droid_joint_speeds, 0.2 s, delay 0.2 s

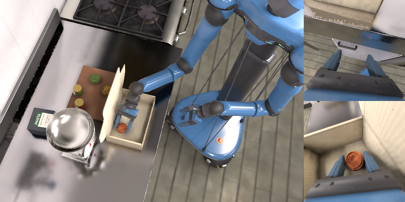R joints 10 14 92 26 -63 146, 674 -231 907, 72 27 -64, 36 -93 0, 57. L joints -38 -14 119 8 -64 163, 389 -63 861, 45 -50 -74, -80 -60 -8, 76. Torso joints 676. Base. Camera 1022 232 2469, -33 -27 -90, -71 70 5

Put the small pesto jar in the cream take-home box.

[0.08, -0.12, 0.32, 0.01, -0.21, 0.02, 0.31, -0.01, -0.01, 0.01, -0.01, 0.00, 0.01, 0.19, 0.000, 0.000, 0.000, 0.00]
